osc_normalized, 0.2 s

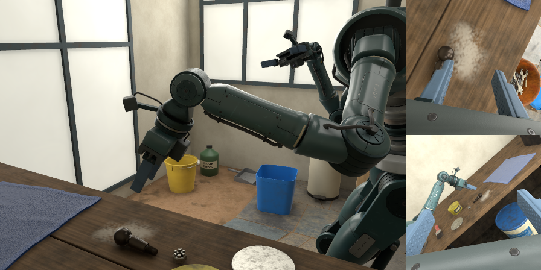R 342 -4 324, 30 95 -7, 87 -30 -40, 110. L 407 627 120, 46 11 -88, 26 -97 1, 52. Camera 11 1098 382, 47 -84 -28, -87 -49 -1

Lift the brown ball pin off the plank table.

[0.000, 0.000, 0.000, 0.000, 0.000, 0.000, -1.00, 0.004, 0.164, -0.184, -0.022, 0.130, 0.087, 0.06]
